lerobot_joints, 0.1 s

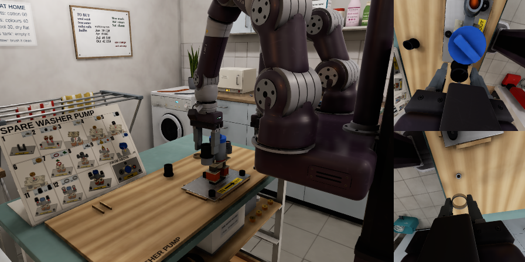R joints 11 23 34 122 5 2 -106, 308 -238 100, -1 0 -100, 100 0 -1, 37. L joints -23 12 40 102 1 26 -67, 364 58 163, -1 0 -100, -100 -1 1, 56. Torso joints 827. Base. Camera -159 744 482, 61 -74 -29, -77 -63 -1
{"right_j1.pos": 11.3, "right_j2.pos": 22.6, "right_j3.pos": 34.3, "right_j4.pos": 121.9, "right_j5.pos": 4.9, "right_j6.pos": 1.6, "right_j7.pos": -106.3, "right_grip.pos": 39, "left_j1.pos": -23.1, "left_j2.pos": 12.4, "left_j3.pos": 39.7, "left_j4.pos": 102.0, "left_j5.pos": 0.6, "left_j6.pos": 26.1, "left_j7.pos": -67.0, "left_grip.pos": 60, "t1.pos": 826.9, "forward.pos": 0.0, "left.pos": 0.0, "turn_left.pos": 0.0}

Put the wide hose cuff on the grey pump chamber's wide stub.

{"right_j1.pos": 11.3, "right_j2.pos": 22.6, "right_j3.pos": 34.3, "right_j4.pos": 121.9, "right_j5.pos": 4.9, "right_j6.pos": 1.6, "right_j7.pos": -106.3, "right_grip.pos": 26, "left_j1.pos": -23.1, "left_j2.pos": 12.2, "left_j3.pos": 39.3, "left_j4.pos": 102.0, "left_j5.pos": 0.6, "left_j6.pos": 26.7, "left_j7.pos": -67.0, "left_grip.pos": 60, "t1.pos": 827.0, "forward.pos": -0.1, "left.pos": 0.0, "turn_left.pos": 0.0}
